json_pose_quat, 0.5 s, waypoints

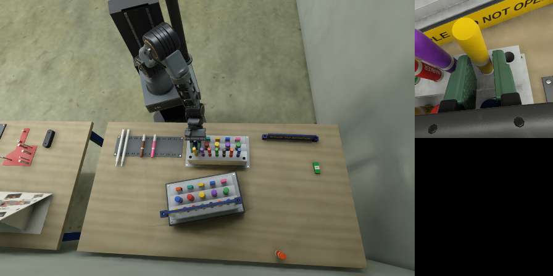R 488 96 982, 79 -25 -55, -30 -95 0, 22. Base. Camera 834 122 1934, -38 4 -92, 26 96 -6
{"arm": {"position": [0.488, 0.096, 0.982], "rotation": [0.072, 0.871, -0.135, 0.467], "gripper": 0.022}, "base": [0.000, 0.000, 0.000]}

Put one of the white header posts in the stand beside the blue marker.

{"arm": {"position": [0.461, 0.092, 1.011], "rotation": [0.068, 0.875, -0.137, 0.460]}}
